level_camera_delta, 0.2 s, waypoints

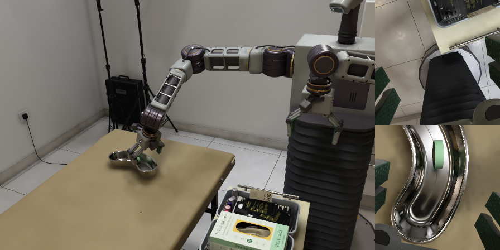R -216 798 1275, -27 91 33, 76 -1 64, 112. L 344 532 918, 0 100 0, -90 0 44, 112. Camera 1596, -2 46 89, 100 4 0

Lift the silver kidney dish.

R491525510500499501501 L500500500500500500500
